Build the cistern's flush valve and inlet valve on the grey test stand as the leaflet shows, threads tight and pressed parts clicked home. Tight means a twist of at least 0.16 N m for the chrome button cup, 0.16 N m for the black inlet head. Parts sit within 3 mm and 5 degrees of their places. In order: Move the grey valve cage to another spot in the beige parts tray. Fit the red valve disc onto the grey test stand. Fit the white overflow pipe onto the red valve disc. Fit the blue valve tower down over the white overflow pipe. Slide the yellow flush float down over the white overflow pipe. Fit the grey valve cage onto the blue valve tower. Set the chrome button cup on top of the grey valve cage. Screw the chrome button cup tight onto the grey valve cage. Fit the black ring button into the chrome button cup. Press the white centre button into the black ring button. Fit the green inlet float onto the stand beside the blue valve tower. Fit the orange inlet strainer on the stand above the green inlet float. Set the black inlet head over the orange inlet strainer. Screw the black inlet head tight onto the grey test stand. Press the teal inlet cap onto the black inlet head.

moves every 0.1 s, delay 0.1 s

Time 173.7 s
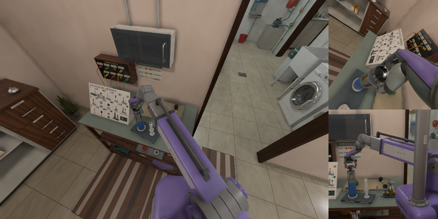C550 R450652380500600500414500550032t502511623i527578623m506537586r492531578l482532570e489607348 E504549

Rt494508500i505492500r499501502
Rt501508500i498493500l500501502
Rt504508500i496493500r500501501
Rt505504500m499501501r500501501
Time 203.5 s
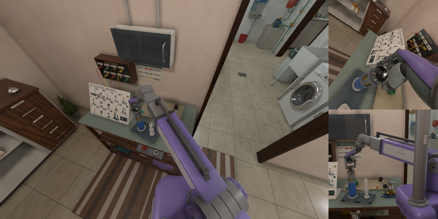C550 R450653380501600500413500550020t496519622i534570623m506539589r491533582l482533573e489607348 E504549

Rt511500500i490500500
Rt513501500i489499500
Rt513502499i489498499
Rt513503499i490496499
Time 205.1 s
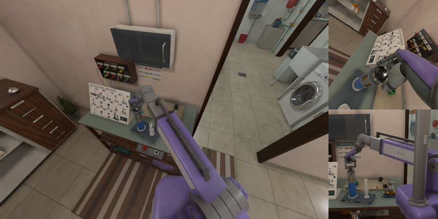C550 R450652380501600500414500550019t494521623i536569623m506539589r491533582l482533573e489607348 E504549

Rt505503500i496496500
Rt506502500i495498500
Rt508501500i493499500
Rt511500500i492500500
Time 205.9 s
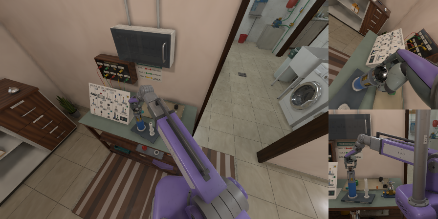C550 R450653380500600500413500550028t510514622i519576623m506539589r491533582l482533573e489607348 E504549

Rt509505500
Rt505499500i498502500
Rt503497500i499504500
Rt499497500i501504500
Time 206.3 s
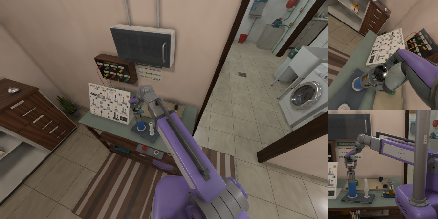C550 R450653380500600500413500550031t517512622i514578623m506539589r491533582l482533573e489607347 E504549

Rt490497500i508502500
Rt481501500i517497500
Rt478506500i521493500
Rt484509500i515491500
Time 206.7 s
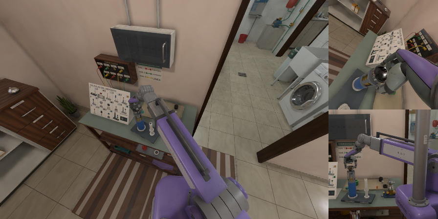C550 R450652380501600500414500550031t500512623i531577623m506539589r491533582l482533573e489607348 E504549

Rt494509500i506492500
Rt501508500i499492500
Rt504507500i496493500
Rt505504500
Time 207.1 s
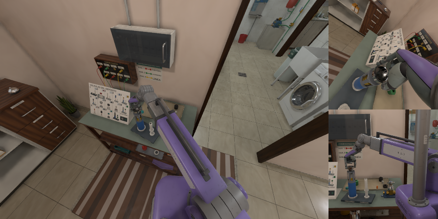C550 R450652380501600500414500550018t494521623i536568623m506539589r491533582l482533573e489607348 E504549

Rt506502500i496497500
Rt507501500i494499500
Rt510500500i492500500
Rt512500500i490500500
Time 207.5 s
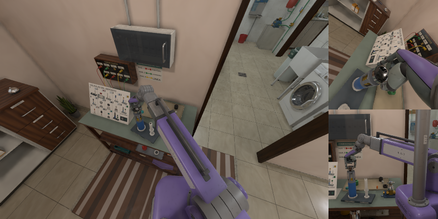C550 R450653380500600500413500550022t498518622i531571624m506539589r491533582l482533573e489607348 E504549

Rt513501500i489499500
Rt513502499i489498499
Rt512503499i490496499
Rt510504499
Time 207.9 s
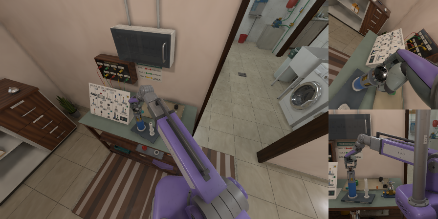C550 R450653380500600500413500550029t512514622i517576623m506539589r491533582l482533573e489607348 E504549

Rt506499500i497501500
Rt503498500i498504500
Rt502497500i499504500
Rt495498500i505503500
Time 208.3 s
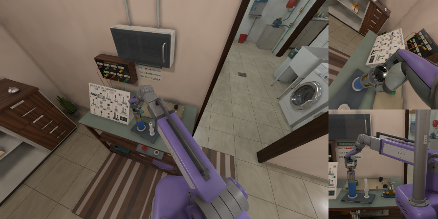C550 R450652380500600500413500550032t517512622i514579623m506539589r491533582l482533573e489607347 E504549

Rt485499500i514499500
Rt478504500i521494500
Rt479507500i518492500
Rt489508500i509492500
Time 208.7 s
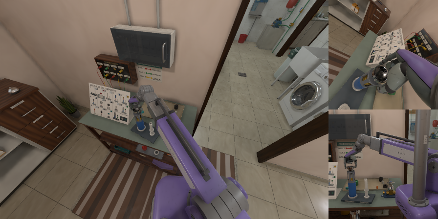C550 R450652380501600500414500550028t496514623i535575623m506539589r491533582l482533573e489607348 E504549

Rt499509500i501492500
Rt504508500i496492500
Rt505505500
Rt505503500i496496500
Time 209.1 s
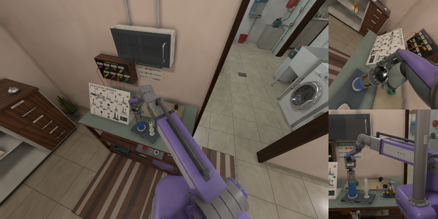C550 R450653380501600500414500550018t494521622i535568623m506539589r491533582l482533573e489607348 E504549

Rt506502500i495498500
Rt509501500i493499500
Rt511500500i491500500
Rt513500500i489499500
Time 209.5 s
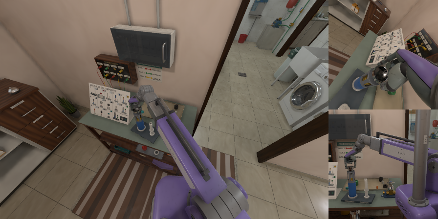C550 R450653380500600500413500550023t500517622i529572624m506539589r491533582l482533573e489607348 E504549

Rt514501500i489498500
Rt513503499i490497499
Rt511504499i493495499
Rt506499500i495500500
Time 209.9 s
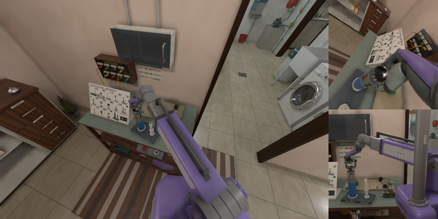C550 R450653380500600500413500550029t514514622i516576623m506539589r491533582l482533573e489607348 E504549

Rt504499500i497503500
Rt503497500i499504500
Rt498498500i502503500
Rt488497500i510501500
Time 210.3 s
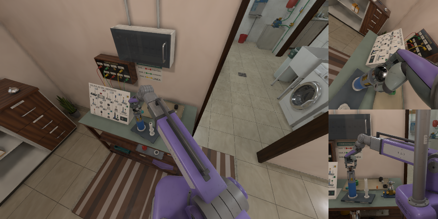C550 R450652380500600500414500550033t517511622i514580623m506539589r491533582l482533573e489607348 E504549

Rt480502500i519496500
Rt478507500i520492500
Rt486509500i513492500
Rt495509500i504492500
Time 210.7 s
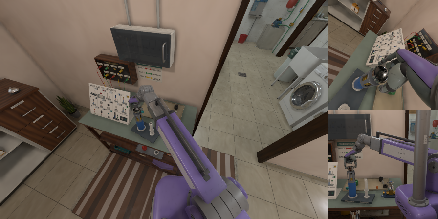C550 R450652380501600500414500550026t493516623i536573623m506539589r491533582l482533573e489607348 E504549

Rt502508500i498492500
Rt504507500i496493500
Rt505504500
Rt505503500i496497500
Rt506502500
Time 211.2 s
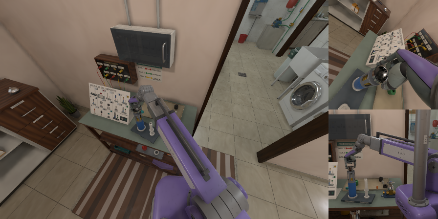C550 R450653380500600500414500550018t494521622i535568623m506539589r491533582l482533573e489607348 E504549

Rt506502500i495498500
Rt507502500i495498500
Rt507502500i494499499
Rt508502500i495498499
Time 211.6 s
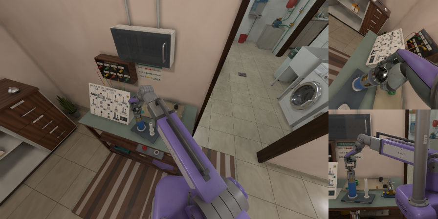C550 R450653380500600500413500550022t498518622i531571624m506539589r491533582l482533573e489607348 E504549

Rt507502500i495497499
Rt506503500i496497500
Rt502498500i499502500
Rt499495500i501504500
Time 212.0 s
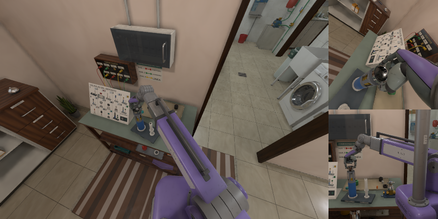C550 R450653380500600500413500550025t503516622i527574623m506539589r491533582l482533573e489607347 E504549

Ri502504500
Rt495498500i504501500
Rt493502500i507498500
Rt491505500i509495500
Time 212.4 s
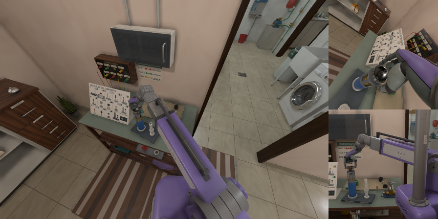C550 R450652380501600500414500550031t499512622i530577623m506539589r491533582l482533573e489607348 E504549

Rt493506500i506494499
Rt498506500i502494499
Rt502507500i498494500
Rt505507500i496494500
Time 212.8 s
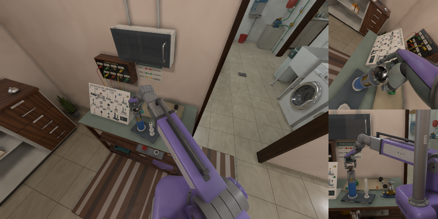C550 R450652380501600500414500550021t492519622i537570623m506539589r491533582l482533573e489607348 E504549

Rt505505500i496495500
hold
hold
Rt504503501i497497500
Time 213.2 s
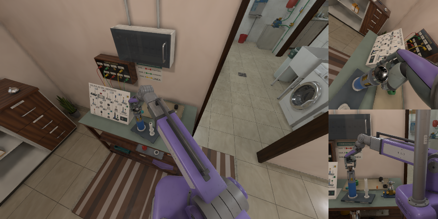C550 R450653380500600500413500550018t494521622i535569623m506539589r491533582l482533573e489607348 E504549

Rt505503501
Ri497497500
Rt505503500i497497500
Ri497496500
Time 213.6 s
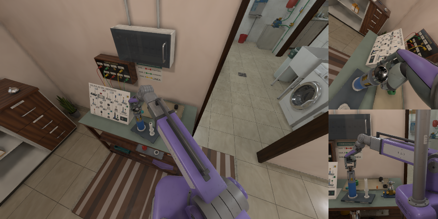C550 R450652380500600500413500550019t496520623i534570623m506539589r491533582l482533573e489607348 E504549

Ri497496500
Rt503504500
Rt501501500i500499500
Rt498497500i502503500
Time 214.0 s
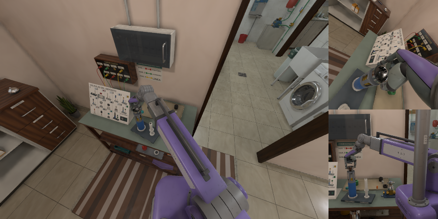C550 R450652380500600500413500550021t496519622i534571623m506539589r491533582l482533573e489607348 E504549

Rt498496500i502504500
Rt503494500i498506500
Rt510493500i490507500
Rt516495500i484506500
Rt516498500i484504499
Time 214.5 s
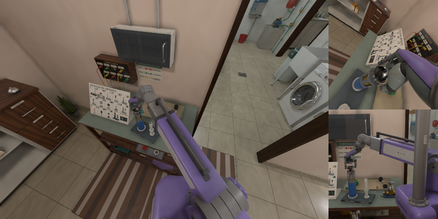C550 R450653380501600500414500550031t502512622i528578624m506539589r491533582l482533573e489607348 E504549

Rt499501500i501501500
Rt504500500i497503500m500498498r500499497l500499499
Rt504500500i496503500m500497497r500498496l500499498
Ri495502499
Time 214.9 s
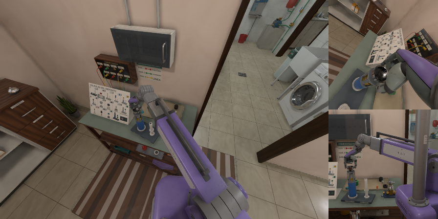C550 R450652380501600500414500550034t511511623i520582623m506538588r491533581l482533572e489607348 E504549

R501501499500500501500i497501500m500499499
R501502499
Ri499500500
R501501500
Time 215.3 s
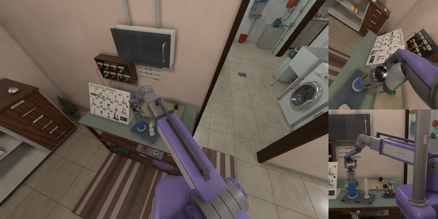C550 R450653379500600500414500550034t515511622i515584623m506536587r491531579l482532570e489608347 E504549

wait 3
Rt500503500i500498500
Rt500505499i500496500
Ri500496500
Rt500499500i500495500
Rt500498500i500495500
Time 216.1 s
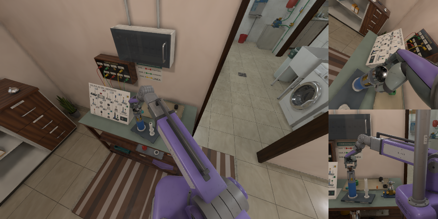C550 R450653380500600500414500550029t515514622i515580623m506536587r491531579l482532570e489608348 E504549

Ri500495500
Ri500495500
Rt500505500i500497500m500500499r500500498l501500499
Ri500497500m500499496r500499496l501499497
Rt500506500i500496500m500498496l501499497
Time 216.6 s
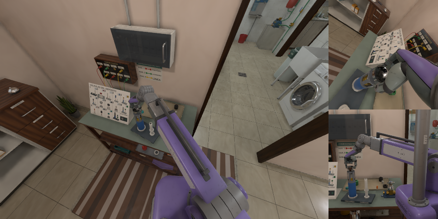C550 R450653380500600500414500550028t515513622i515576623m506536585r491531578l482532569e489608348 E504549

Ri500495499m500498496r500499496l501499497
Rm500499497r500499496l501500498
hold
hold
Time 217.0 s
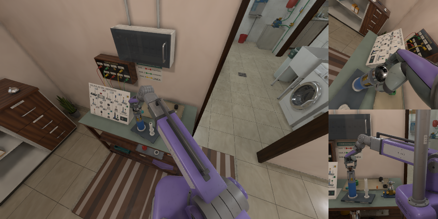C550 R450653380500600500414500550027t515514622i515576623m506534580r491530573l483531565e489608348 E504549

hold
hold
hold
hold
Ri500495500m500499499r500500497l501500500
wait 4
Rt500502500i500498500m500501502r500500502l500500501
Rt500498500i500504500m500501503r500501503l500501503
Rt499497500i502505500m500502504r500501504l500501504
Rt492497500i508503500m500502504r500501504l500501504
Rt484501500i516498500m500502504r500501503
Rt480505500i519493500r500501503l500501502
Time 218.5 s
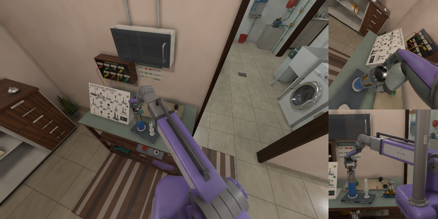C550 R450653380500600500414500550032t510511623i520580623m506536585r492531578l482532569e489608348 E504549

Rt485508500i514491500m500501503l500501502
Rt493508500i505492500r499501502
Rt501508500i499492500l500500502
Rt504508500i496493499m500501501
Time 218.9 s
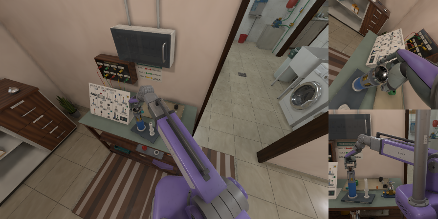C550 R450653380500600500414500550020t493519623i537571623m506537588r491532580l482533571e489608348 E504549

Rt505505500r500501501
Rt505503500i496497499m500501501l500501501
Rt507501500i495498500
Rt509500500i493499500
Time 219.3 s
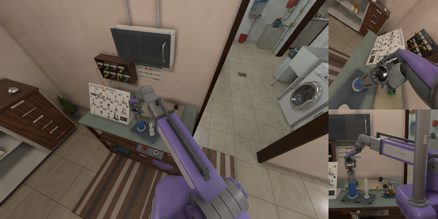C550 R450653380500600500414500550018t495521622i534569623m506538589r491533582l482533572e489608348 E504549

Rt511500500i491500500
Rt512501500i490499499m499500501
Rt512502500i489498499r500500501
Rt512503499i491497499
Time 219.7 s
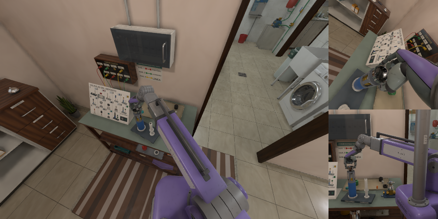C550 R450653380500600500413500550026t505515623i524574623m506538590r491533582l482534572e489608348 E504549

R501500499i493496500
Rt505499500i496501500
Rt503498500i498504500
Rt502497500i500504500
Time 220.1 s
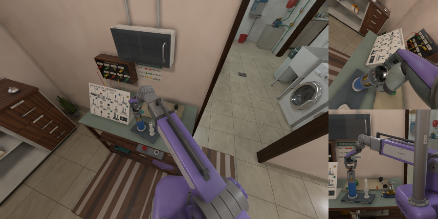C550 R450653380500600500413500550030t513513622i515577623m505538590r491533583l482534572e489608347 E504549

Rt496498500i505503500
Rt487499500i512499500
Rt481504500i518495500
Rt482507500i517492500
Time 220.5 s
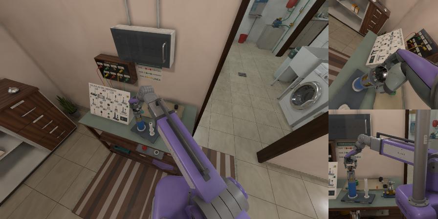C550 R450653380500600500414500550033t506511623i524579623m505538590r491533583l482534572e489608347 E504549

Rt490508500i510492500
Rt498509500i501492499
Rt503509500i496492499
Rt505506500
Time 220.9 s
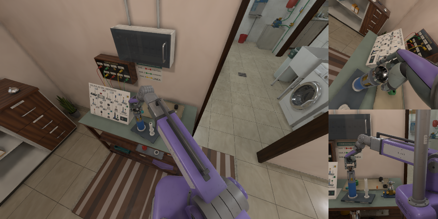C550 R450653380500600500414500550018t493520623i536569623m505538590r491533583l482534572e489608347 E504549

Rt505503500i496497500
Rt506502500i495498500
Rt508501500i493499500
Rt510500500i492499499
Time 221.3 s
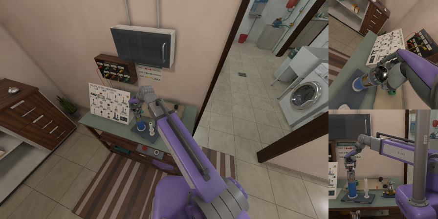C550 R450653380500600500413500550019t496520622i533570623m505538590r491533583l482534572e489608347 E504549

Rt512501500i491499499
Rt512502500i490498500
Rt512503500i491497500
Rt510504500i492496500
